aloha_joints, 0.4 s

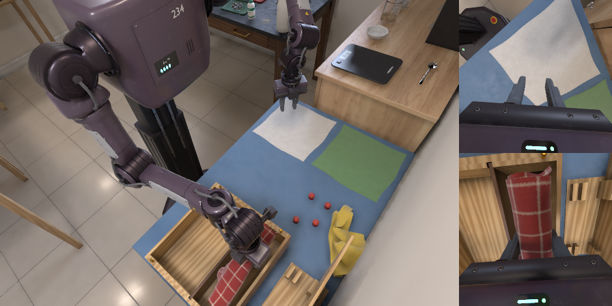R joints 7 1 -9 93 13 -100 -94, 483 -185 124, 0 0 -100, 100 0 0, 49. L joints 59 89 -101 126 -55 -23 80, 258 341 132, 0 -1 -100, 65 76 -1, 36. Torso joints 865. Base. Camera 647 -332 901, -45 39 -80, 75 65 -10
[1.035, 1.548, -1.757, 2.203, -0.955, -0.408, 1.392, 0.32, 0.122, 0.022, -0.165, 1.631, 0.233, -1.749, -1.643, 0.45, 0.865, 0.000, 0.000, 0.000]

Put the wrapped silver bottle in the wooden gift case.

[1.035, 1.548, -1.757, 2.203, -0.955, -0.408, 1.391, 0.33, 0.106, 0.003, -0.140, 1.549, 0.217, -1.653, -1.654, 0.36, 0.865, 0.000, 0.000, 0.000]
